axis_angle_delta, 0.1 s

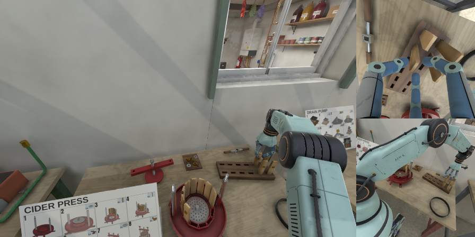R 504 -388 139, 0 -1 -100, -98 21 0, 32, tips 0 -24 147, 21 12 147, -20 12 146. Base. Camera 65 193 693, 85 -16 -50, -18 -98 0

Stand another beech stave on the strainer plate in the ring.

position: 0.0 0.0 -0.9; rotation: -0.18 -0.98 0.00 0.5; gripper: 2.3; thumb: 0.0 0.5 0.0; index: -0.4 -0.2 0.0; middle: 0.4 -0.2 0.0
base: 0.0 0.0 0.0
